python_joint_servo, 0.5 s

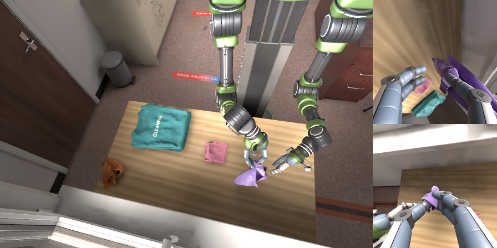R joints -13 26 118 41 -101 113, 607 -23 1142, 50 14 -85, 8 -99 -11, 0, tips 0 -6 146, 12 3 148, -12 2 147. L joints 2 -1 117 52 -58 147, 567 95 994, 35 -50 -79, 72 -39 57, 36, tips 0 27 145, 12 -26 147, -12 -26 147. Torso joints 649. Base. Camera 881 -146 2022, -41 -20 -89, -21 97 -11
right.servo_j([-0.229, 0.452, 2.066, 0.717, -1.757, 1.968])
right.gripper.move(0.000)
right.move_thumb(0.000, -0.006, 0.146)
right.move_index(0.012, 0.003, 0.148)
right.move_middle(-0.012, 0.002, 0.147)
left.servo_j([0.039, -0.018, 2.042, 0.904, -1.009, 2.562])
left.gripper.move(0.036)
left.move_thumb(0.000, 0.027, 0.145)
left.move_index(0.012, -0.026, 0.147)
left.move_middle(-0.012, -0.026, 0.147)
torso.move(0.649)
base.move(0.000, 0.000, 0.000)

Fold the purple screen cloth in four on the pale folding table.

right.servo_j([-0.220, 0.472, 2.035, 0.717, -1.688, 2.163])
right.move_thumb(0.000, 0.013, 0.136)
right.move_index(0.012, -0.013, 0.140)
right.move_middle(-0.012, -0.012, 0.140)
left.servo_j([0.155, -0.044, 2.049, 1.092, -1.092, 2.357])
left.move_middle(-0.012, -0.027, 0.147)
